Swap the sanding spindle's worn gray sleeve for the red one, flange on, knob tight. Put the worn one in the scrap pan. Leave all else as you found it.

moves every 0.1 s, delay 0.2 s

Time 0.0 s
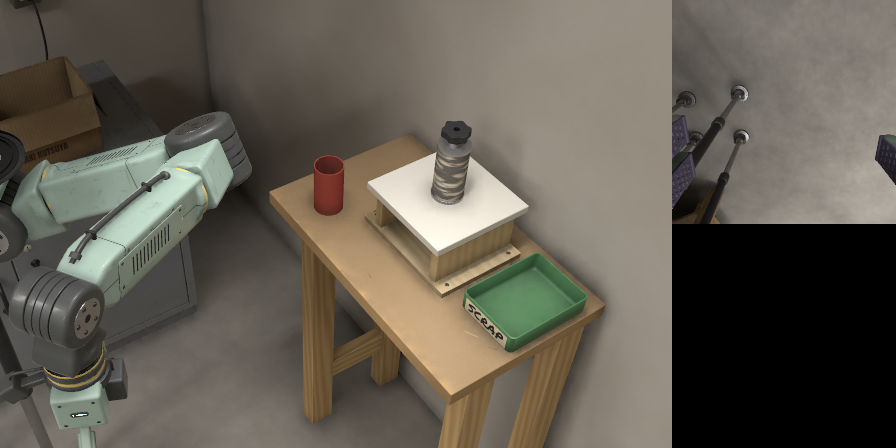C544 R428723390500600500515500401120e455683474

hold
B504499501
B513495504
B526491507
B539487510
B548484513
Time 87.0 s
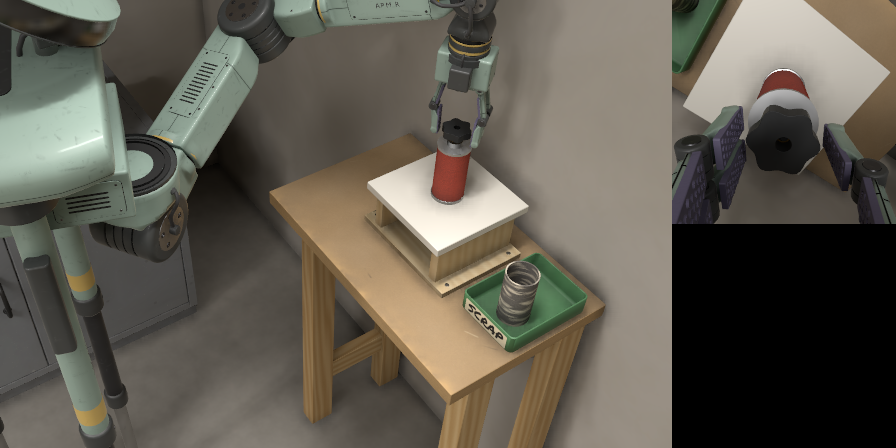C544 R547712529500600500401500515057e465680553

R500500500500442500500e498494498
R500500500500443500500
R500500500500442500500e501501500
R500500500500443500500
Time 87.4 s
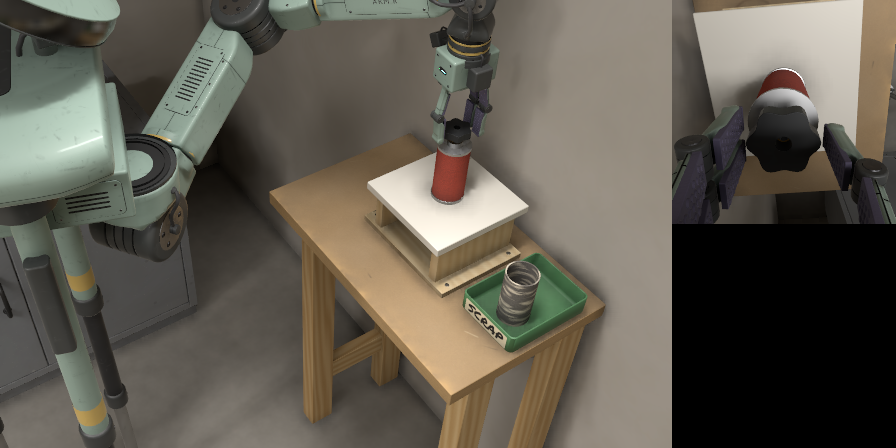C544 R548712529500600500425500434057e463676551

R500500500500442500500e502502500
R500500500500442501500
R500500500500442500500e501499500
R500500500500442500500
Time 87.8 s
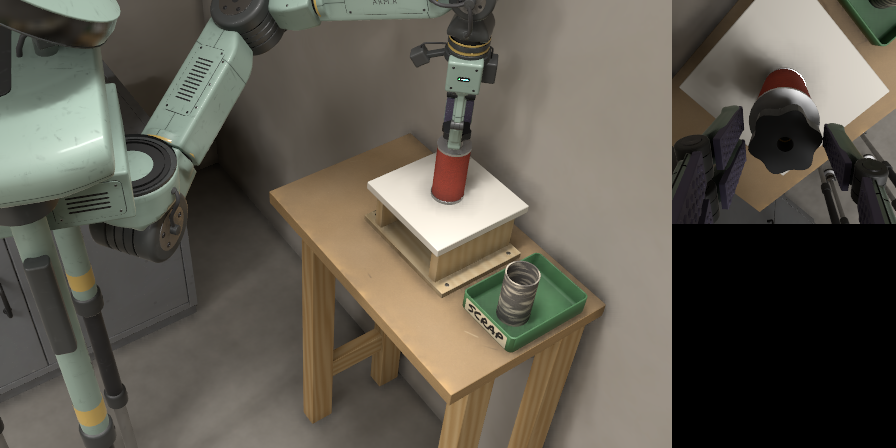C544 R548712529500600500502500400057e464676551

R500500500500442500500e500501500
R500500500500442500500
R500500500500441500500e501502501
R500499500500441500500
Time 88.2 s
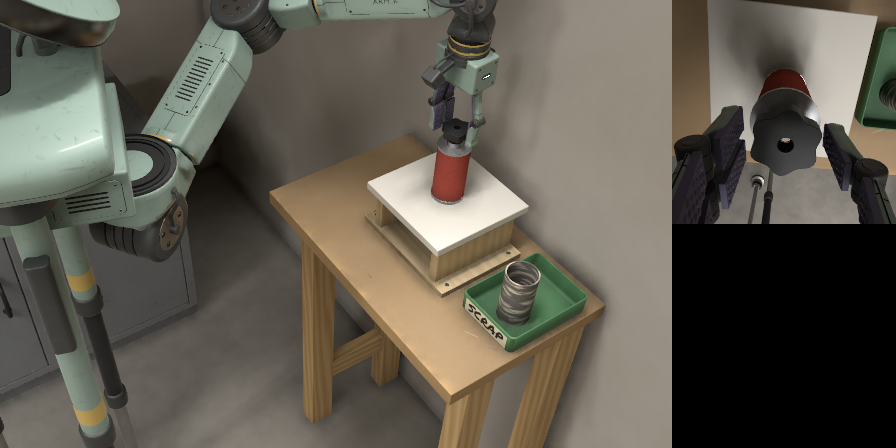C544 R548712529500600500585500448057e464676551

R500500500500443500500e501502501
R500500500500443500500
R500500500500444500500
R500500500500450500500
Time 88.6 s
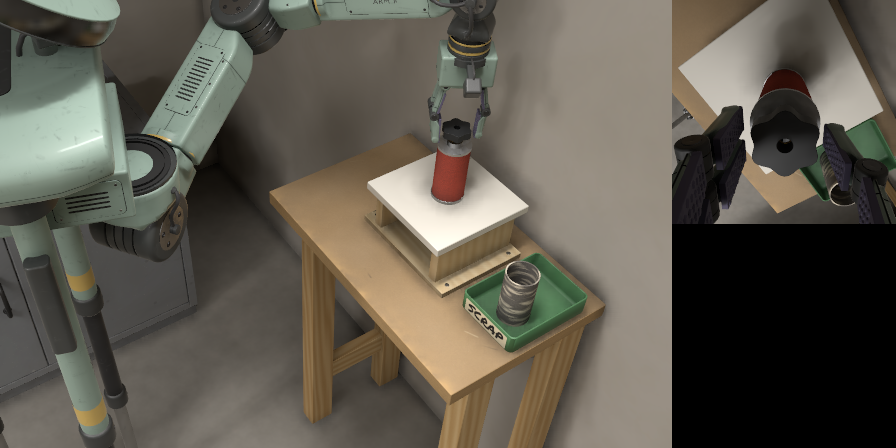C544 R548712529500600500595500532057e464676551

R500500500500460500481e499497498
R500500501500479500500
R500500500500500500500
R500500500500522500500
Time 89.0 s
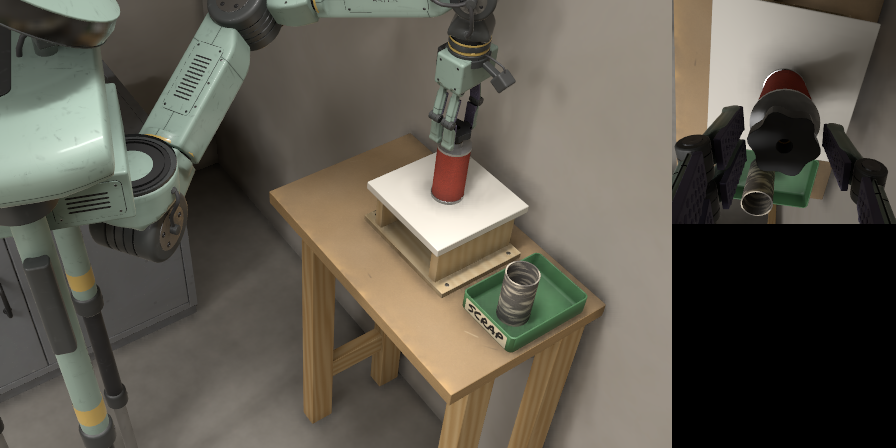C544 R548712529500600500571500571047e463674550

R500500500500540500500
R500500500500551500500e506513505
R500500500500556500500
R500500500500558500490e506514505
